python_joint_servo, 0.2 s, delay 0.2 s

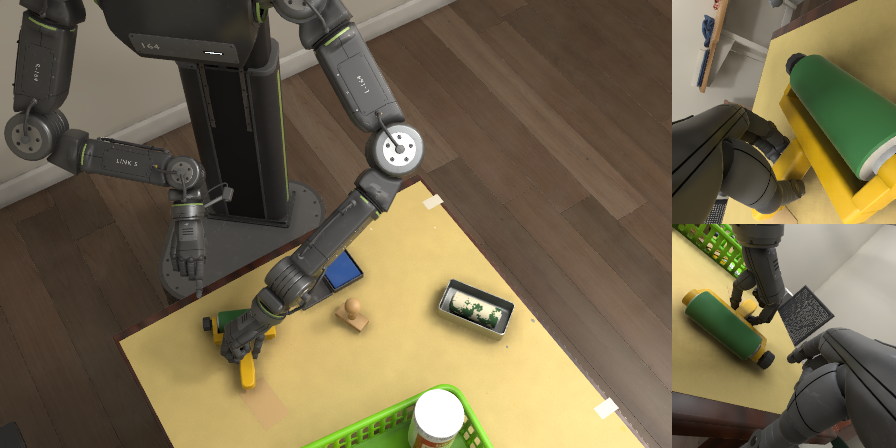R joints 35 19 -91 104 -24 -76 85, 416 51 800, 37 6 -93, 90 21 37, 62, tips 17 -11 103, 13 89 104, 5 37 66, -8 33 57, -18 32 54. L joints 46 43 -75 81 71 -28 -49, 553 168 771, 37 10 -92, -28 96 0, 17, tips 12 -24 104, 19 -54 105, 5 -55 105, -8 -36 47, -19 -35 43. Torso joints 762. Base. Camera 1068 397 2107, -52 -6 -85, -14 99 1
right.servo_j([0.606, 0.326, -1.589, 1.817, -0.427, -1.326, 1.490])
right.gripper.move(0.062)
right.move_thumb(0.017, -0.011, 0.103)
right.move_index(0.013, 0.089, 0.104)
right.move_middle(0.005, 0.037, 0.066)
right.move_ring(-0.008, 0.033, 0.057)
right.move_little(-0.018, 0.032, 0.054)
left.servo_j([0.794, 0.744, -1.311, 1.417, 1.234, -0.481, -0.859])
left.gripper.move(0.017)
left.move_thumb(0.012, -0.024, 0.104)
left.move_index(0.019, -0.054, 0.105)
left.move_middle(0.005, -0.055, 0.105)
left.move_ring(-0.008, -0.036, 0.047)
left.move_little(-0.019, -0.035, 0.043)
torso.move(0.762)
base.move(0.000, 0.000, 0.000)

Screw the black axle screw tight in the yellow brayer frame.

right.servo_j([0.593, 0.318, -1.555, 1.783, -0.449, -1.274, 1.472])
right.gripper.move(0.041)
right.move_thumb(0.013, 0.003, 0.104)
right.move_index(0.013, 0.074, 0.106)
right.move_middle(0.005, 0.036, 0.062)
right.move_ring(-0.009, 0.034, 0.056)
right.move_little(-0.017, 0.033, 0.051)
left.servo_j([0.792, 0.738, -1.314, 1.405, 1.244, -0.478, -0.871])
left.gripper.move(0.002)
left.move_thumb(0.016, -0.053, 0.092)
left.move_index(0.018, -0.041, 0.100)
left.move_middle(0.004, -0.040, 0.098)
left.move_ring(-0.008, -0.035, 0.047)
left.move_little(-0.018, -0.035, 0.043)
